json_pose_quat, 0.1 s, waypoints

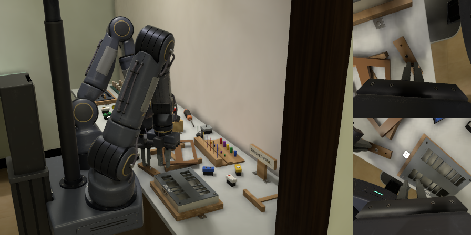R 296 -6 871, -1 0 -100, 64 -76 0, 19. L 288 173 794, 0 0 -100, -94 33 0, 7. Base. Camera -200 -1285 1576, 37 86 -36, 92 -40 -2
{"right": {"position": [0.296, -0.006, 0.871], "rotation": [0.000, 0.939, 0.343, -0.003], "gripper": 0.019}, "left": {"position": [0.288, 0.173, 0.794], "rotation": [0.000, 0.577, -0.817, 0.001], "gripper": 0.007}, "base": [0.000, 0.000, 0.000]}

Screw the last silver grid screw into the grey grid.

{"right": {"position": [0.295, -0.005, 0.871]}, "left": {"position": [0.289, 0.175, 0.821], "rotation": [0.000, 0.733, -0.680, 0.001], "gripper": 0.000}}
